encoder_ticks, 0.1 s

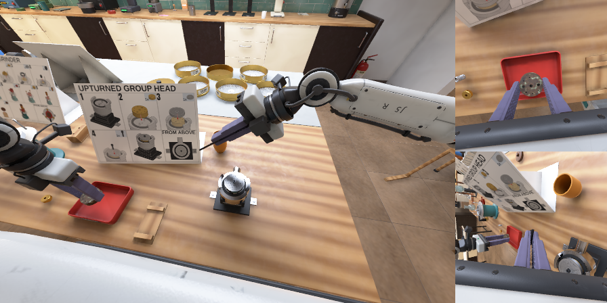R joints 88 30 -87 103 -73 46 -114, 439 94 207, 1 75 -66, 0 -66 -75, 4. L joints 95 107 -103 127 84 -85 20, 265 461 75, 0 0 -100, 1 -100 0, 51. Torso joints 349. Base. Head 10 50. Camera 146 13 513, 63 11 -77, 17 -98 0
3055,2392,1054,3217,1217,2571,749,4,3131,3270,881,3489,3005,1082,2281,51,349,0,0,2048,2161,2618

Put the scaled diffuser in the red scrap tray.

3055,2393,1053,3217,1218,2571,750,0,3106,3266,849,3485,2976,1136,2286,41,349,0,0,2048,2161,2616
